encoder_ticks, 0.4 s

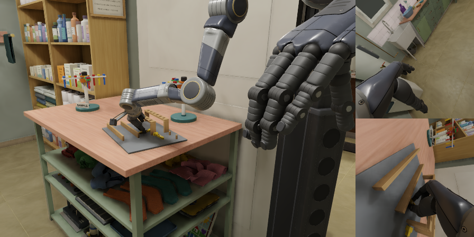R joints -19 27 73 67 -77 -61 34, 335 -508 823, -55 -18 -82, 31 -95 0, 0, tips 15 36 125, 16 60 126, 6 44 69, -10 41 61, -21 40 55. L joints -59 -54 116 128 77 -93 -7, 284 406 1129, 0 0 -100, -100 0 0, 96, tips 15 12 123, 21 -106 124, 4 -106 125, -13 -107 122, -28 -104 102. Torso joints 703. Base. Camera 486 626 1215, -26 -92 -28, -96 27 0
1835,2358,2879,2805,1170,1350,2429,0,15,36,125,16,60,126,6,44,69,-10,41,61,-21,40,55,1375,1431,3367,3500,2919,990,1974,96,15,12,123,21,-106,124,4,-106,125,-13,-107,122,-28,-104,102,703,0,0,2048

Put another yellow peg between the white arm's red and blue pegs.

1823,2389,2886,2841,1161,1327,2390,0,15,42,123,17,54,124,6,43,68,-10,41,61,-21,40,55,1374,1430,3368,3500,2919,990,1975,96,15,12,123,21,-106,124,4,-106,125,-13,-107,122,-28,-104,102,702,0,0,2048
